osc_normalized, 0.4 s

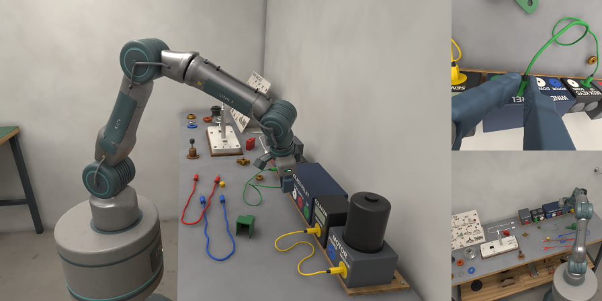R 592 -73 122, 20 33 -92, -11 94 31, 11. Base. Camera 425 -893 586, -2 92 -40, 100 2 0

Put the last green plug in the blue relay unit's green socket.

[0.090, -0.151, -0.371, 0.006, 0.001, 0.053, 0.83, 0.000, 0.000, 0.000]
